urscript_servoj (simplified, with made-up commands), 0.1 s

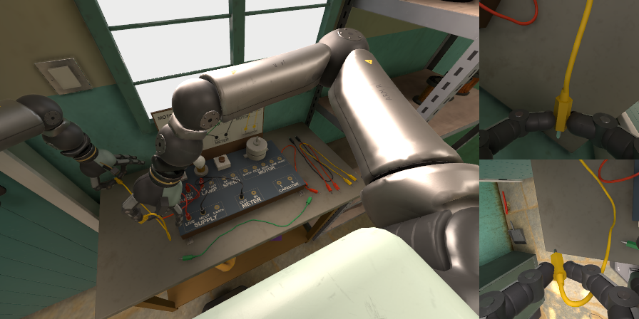R joints 101 25 -92 126 -55 -1 -73, 389 94 237, 5 54 -84, -5 -84 -54, 5, tips 0 -12 144, 23 78 145, 0 10 146, -23 78 145. L joints 97 30 -109 74 -70 11 80, 646 204 109, 6 -10 -99, -57 82 -12, 8, tips 0 16 129, 23 -94 135, 0 -11 130, -23 -95 136. Torso joints 757. Base. Head -24 49. Camera 127 -31 660, 60 -27 -76, -41 -91 0
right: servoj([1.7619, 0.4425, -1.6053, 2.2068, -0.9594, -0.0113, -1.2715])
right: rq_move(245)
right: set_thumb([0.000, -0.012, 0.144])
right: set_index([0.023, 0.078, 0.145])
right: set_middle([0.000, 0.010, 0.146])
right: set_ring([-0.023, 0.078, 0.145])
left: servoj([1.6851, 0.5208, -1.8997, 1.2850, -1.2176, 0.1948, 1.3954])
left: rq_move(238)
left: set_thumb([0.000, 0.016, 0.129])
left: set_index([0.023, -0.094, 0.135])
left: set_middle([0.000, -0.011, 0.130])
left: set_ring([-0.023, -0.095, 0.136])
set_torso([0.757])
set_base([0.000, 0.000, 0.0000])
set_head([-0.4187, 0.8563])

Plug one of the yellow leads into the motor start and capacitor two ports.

right: servoj([1.7629, 0.4433, -1.6049, 2.2086, -0.9603, -0.0111, -1.2700])
right: rq_move(255)
right: set_thumb([0.000, 0.015, 0.128])
right: set_middle([0.000, -0.031, 0.118])
left: servoj([1.7943, 0.5846, -1.9094, 1.3778, -1.2582, 0.3175, 1.4799])
left: rq_move(255)
left: set_thumb([0.000, 0.012, 0.127])
left: set_index([0.023, -0.095, 0.135])
left: set_middle([0.000, -0.007, 0.128])
left: set_ring([-0.023, -0.096, 0.134])
